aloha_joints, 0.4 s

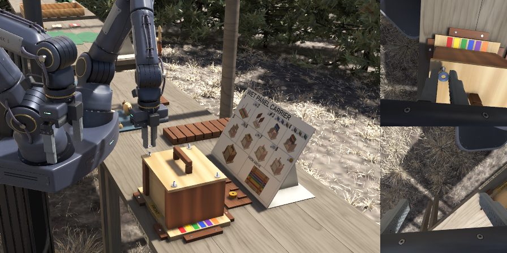R joints -15 -16 -28 115 -28 76 -7, 269 -372 1141, 0 0 -100, 0 100 0, 110. L joints -31 37 7 117 -30 43 14, 334 11 980, 0 0 -100, 73 68 0, 16. Torso joints 592. Base. Camera 800 -1221 1629, -24 88 -41, 96 27 2
[-0.536, 0.640, 0.116, 2.047, -0.524, 0.750, 0.251, 0.14, -0.257, -0.288, -0.493, 2.013, -0.492, 1.331, -0.117, 1.00, 0.592, 0.000, 0.000, 0.000]

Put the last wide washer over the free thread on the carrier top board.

[-0.522, 0.664, 0.121, 2.055, -0.553, 0.724, 0.275, 0.00, -0.258, -0.288, -0.492, 2.012, -0.492, 1.333, -0.117, 1.00, 0.592, 0.000, 0.000, 0.000]
